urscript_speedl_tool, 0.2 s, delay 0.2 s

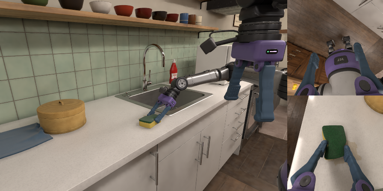R 45 341 745, -62 67 -40, -54 0 84, 44. L 205 120 323, 0 100 0, 0 0 100, 100. Camera 367, 0 30 96, 100 1 0

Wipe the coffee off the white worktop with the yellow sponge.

speedl(in_tool([0.019, 0.113, 0.022, 0.00, 0.00, 0.00]), a=5) # right
rq_move(146) # right
speedl(in_tool([0.000, 0.000, 0.000, 0.00, 0.00, 0.00]), a=5) # left
rq_move(0) # left
